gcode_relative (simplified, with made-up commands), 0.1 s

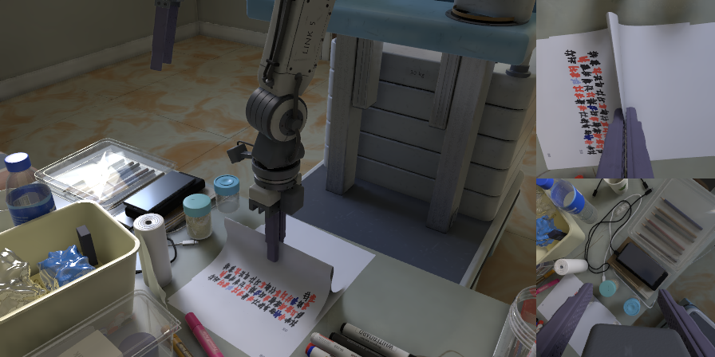R 629 -243 301, 27 -5 -96, -78 -59 -20, 80. L 686 35 51, 0 0 -100, -100 4 0, 2. Camera 1172 375 561, -69 -50 -53, -59 81 0

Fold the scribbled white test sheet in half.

T2 G91 G1 X0.1 Y0.5 Z17.8 A-0.3 B-0.1 C0.0 S1.6
